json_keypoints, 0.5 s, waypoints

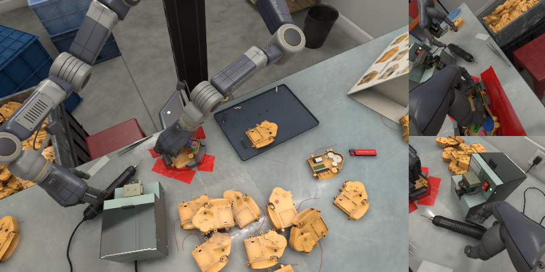R 562 -435 83, -23 20 -95, 85 51 -10, 60, tips 15 10 124, 23 84 125, 6 85 125, -10 40 66, -21 39 60. L 483 -196 28, -3 -4 -100, -24 97 -3, 20, tips 17 -23 106, 17 -71 107, 7 -44 67, -10 -41 60, -21 -40 54. Base. Camera 883 -178 738, -50 11 -86, 28 96 -4
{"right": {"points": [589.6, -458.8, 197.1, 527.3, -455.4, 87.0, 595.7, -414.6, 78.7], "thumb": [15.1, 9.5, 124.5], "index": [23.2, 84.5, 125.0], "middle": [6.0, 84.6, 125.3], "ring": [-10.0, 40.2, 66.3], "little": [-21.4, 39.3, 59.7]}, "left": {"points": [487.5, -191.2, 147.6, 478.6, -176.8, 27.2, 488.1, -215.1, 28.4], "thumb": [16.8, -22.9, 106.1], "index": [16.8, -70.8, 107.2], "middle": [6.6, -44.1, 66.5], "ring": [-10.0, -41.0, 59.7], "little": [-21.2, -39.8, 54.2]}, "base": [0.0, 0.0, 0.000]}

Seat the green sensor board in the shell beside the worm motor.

{"right": {"points": [589.9, -458.9, 196.6, 527.4, -455.6, 86.6, 596.1, -414.5, 78.2], "thumb": [15.3, 9.7, 124.5], "index": [23.7, 85.3, 124.6], "middle": [6.0, 84.8, 125.3], "ring": [-10.0, 40.3, 66.3], "little": [-21.0, 39.6, 59.5]}, "left": {"points": [487.4, -192.0, 148.2, 480.2, -184.5, 28.1, 486.0, -207.9, 28.7], "thumb": [17.0, -24.7, 106.0], "index": [16.8, -67.4, 106.6], "middle": [6.6, -44.1, 66.4], "ring": [-10.2, -41.1, 59.4], "little": [-20.8, -39.9, 54.6]}, "base": [-0.1, 0.0, 0.000]}
